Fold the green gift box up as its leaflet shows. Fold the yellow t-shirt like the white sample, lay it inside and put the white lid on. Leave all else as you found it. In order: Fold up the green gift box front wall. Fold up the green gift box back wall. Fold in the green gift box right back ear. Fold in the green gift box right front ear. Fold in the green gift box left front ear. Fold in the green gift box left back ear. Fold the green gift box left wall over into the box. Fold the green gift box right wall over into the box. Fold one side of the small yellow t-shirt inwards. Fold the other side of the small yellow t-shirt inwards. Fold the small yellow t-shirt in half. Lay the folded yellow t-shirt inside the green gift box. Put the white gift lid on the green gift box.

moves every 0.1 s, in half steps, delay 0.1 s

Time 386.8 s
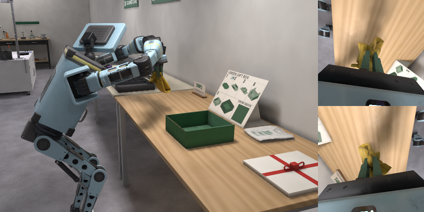C516 R502592742513599508408515464011e479563667 L491590767514599501592487537009e429562814

B507468501
B507466500
B507465500
B507464501
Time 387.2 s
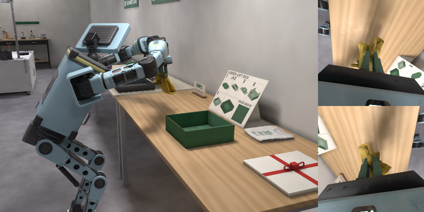C516 R510592729513599508408515464011e487563654 L499590754514599501592487537009e437562801

B507464501
B507463500
B508462500
B508461500
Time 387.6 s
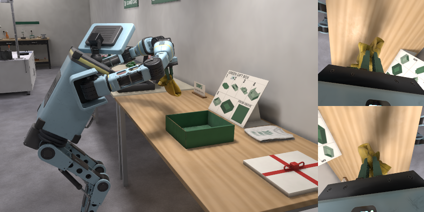C516 R517592717513599508408515464011e493563643 L506590742514599501592487537009e443562791

B508461501
B508461501
B508460500
B508460500
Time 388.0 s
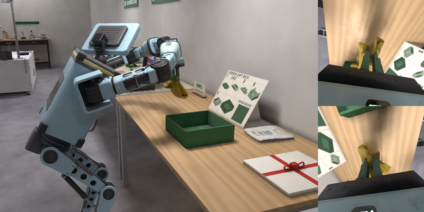C516 R526592702513599508408515464011e502563628 L515590726514599501592487537009e452562776

B508460501
B508460501
B508461500
B508461500
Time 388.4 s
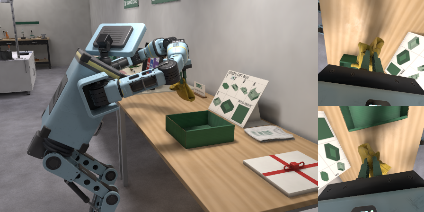C516 R535592686513599508408515464011e511563613 L524590711514599501592487538009e460562760

B508462500
B508463501
B508463501
B508464500
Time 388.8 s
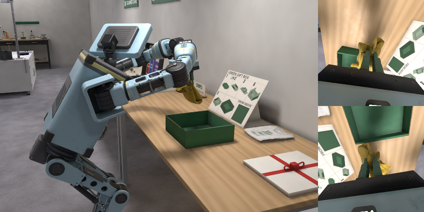C516 R545592670513599508408515463011e522563594 L534590695514599501592487538009e471562742

B507465500
B507466500
B507467501
B506469501
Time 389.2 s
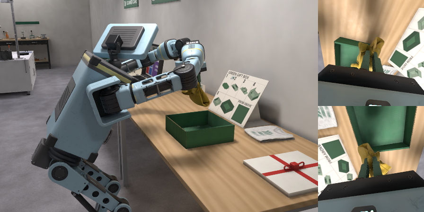C516 R552592658513599508408515463011e528563584 L541590683514599501592487538009e477562731

B506470500
B506471500
B505473500
B505475500
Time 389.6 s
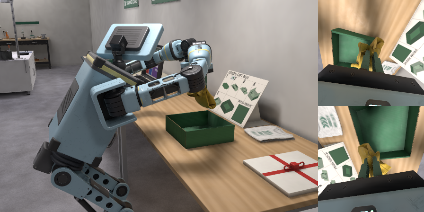C516 R559592646513599508408515463011e535563573 L548590671514599501592487538009e484562720

B505477500
B505479501
B504481501
B503482500
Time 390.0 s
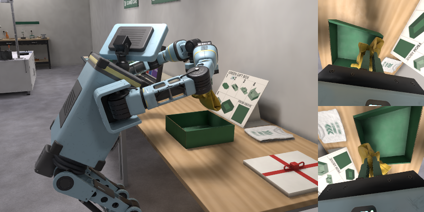C516 R564592638513599508408515463011e540563564 L553590663514599501592487538009e490562711

B503484500
B503487500
B502489500
B502491500
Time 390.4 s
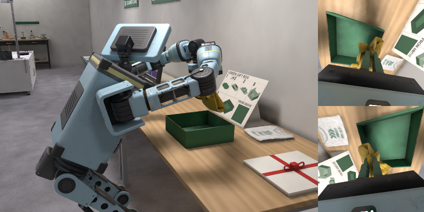C516 R568592632513599508408515463011e545563556 L557590657514599501592487538009e494562703

B502493500
B501495500
hold
hold
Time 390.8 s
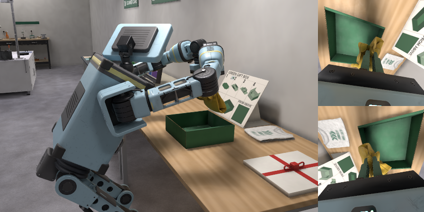C516 R569592630513599508408515463011e546563554 L558590654514599501592487538009e495562702

hold
hold
hold
hold
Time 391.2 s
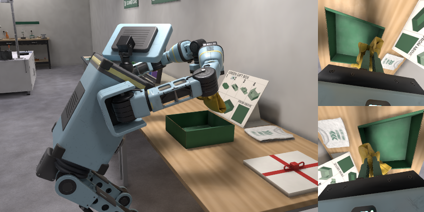C516 R569592630513599508408515463011e546563555 L558590655514599501592487538009e495562702

hold
hold
hold
hold
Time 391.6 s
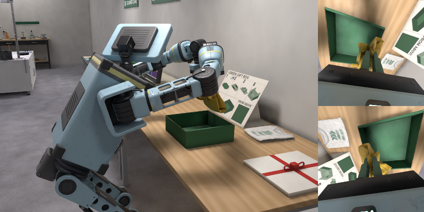C516 R569592630513599508408515463011e546563555 L558590655514599501592487538009e495562702

hold
hold
hold
hold
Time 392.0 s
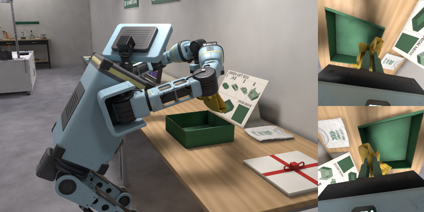C516 R569592630513599508408515463011e546563555 L558590655514599501592487538009e495562702

hold
hold
hold
hold
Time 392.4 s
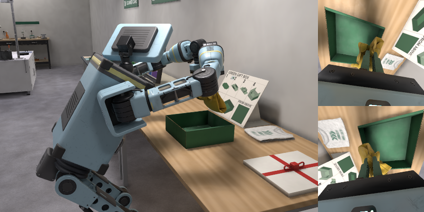C516 R569592630513599508408515463011e546563555 L558590655514599501592487538009e495562702

R496508495501502502500 L499508496499502503500
R492518490500502504500 L495520491500504504500
R490528485498504507500 L493530486498504507500
R487532481498504507500 L492536484498506507500
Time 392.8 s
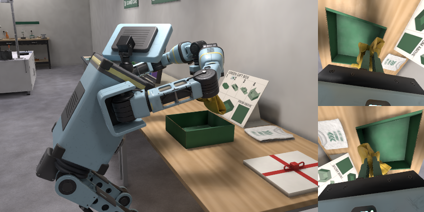C516 R567595628511599507407513464011e546564553 L557593653511599500593489536009e495563701

R487536483498504507500 L493538486496506508500
R491538488498504507500 L495540487496504508500
R497540492 L500540494498502507500
R501542497500500504500 L502542499498502505500
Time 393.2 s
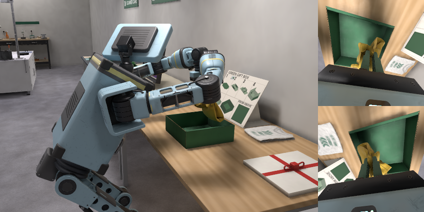C516 R565603625507600506406508467011e548569550 L555602650505600498594496533009e497568701

R504542500500500504500 L503540501498500505500
R505542502500500504500 L503540503498500505500
R505542502499500503500e503514501 L505542502e503514501
R508542504 L508542504501500502500
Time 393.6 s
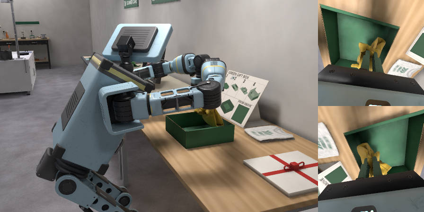C516 R566614625504600505406505467011e549575549 L557612651502600496594500533009e498574702

R508540504 L507540502
R504542500 L504542500
R499540498 L500540500
R490538497501500497500 L493538498
